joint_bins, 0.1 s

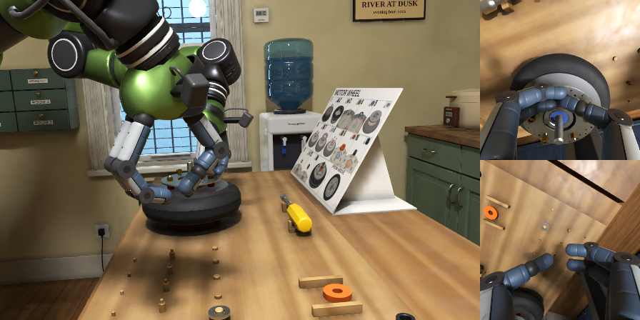R joints 33 -3 107 35 -86 119, 444 -382 169, 0 0 -100, -85 -52 0, 16, tips 0 -17 130, 12 16 131, -12 16 131. L joints -23 15 76 40 -91 89, 490 -27 107, 1 1 -100, -41 -91 -1, 0, tips 0 7 127, 12 -1 126, -12 -12 131. Torso joints 837. Base. Camera 486 -800 284, 7 98 -18, 100 -8 -4

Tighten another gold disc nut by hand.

128 128 128 128 128 128 33 128 128 128 128 128 128 128 128 128 127 132 122 124 116 110 0 128 128 128 128 128 128 128 129 127 128 128 128 128
